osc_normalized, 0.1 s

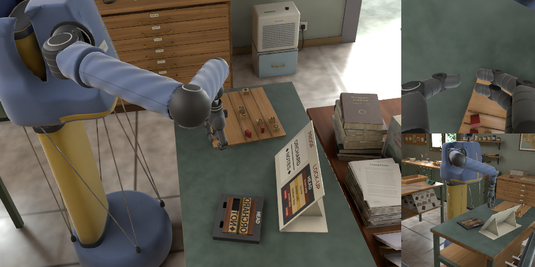R 575 -200 57, 0 0 -100, -37 93 -1, 26, tips 0 -25 159, 15 24 161, -15 23 160. Camera 592 -1601 1289, -5 77 -64, 100 0 -7

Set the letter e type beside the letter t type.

[-0.017, 0.132, -0.001, 0.003, 0.001, -0.093, 0.66, 0.000, 0.000, 0.000, 0.000, 0.000, 0.000, 0.000, 0.000, 0.000]
